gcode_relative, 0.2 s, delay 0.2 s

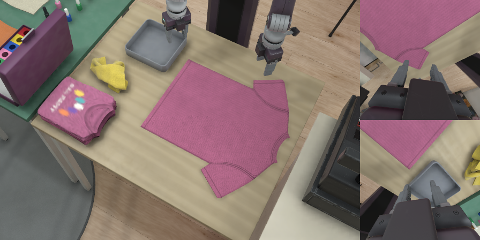R 385 -101 158, -1 -1 -100, 69 -72 0, 52. L 418 244 178, 0 -1 -100, -81 -59 1, 58. Base. Camera 1305 253 1300, -45 -17 -88, -35 94 0

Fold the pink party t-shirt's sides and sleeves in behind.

T1 G91 G1 X0.0 Y9.9 Z-14.4 A-0.1 B-0.1 C5.8 S48.0
T2 G91 G1 X-10.4 Y12.3 Z-17.7 A-0.2 B-0.5 C-7.1 S50.0
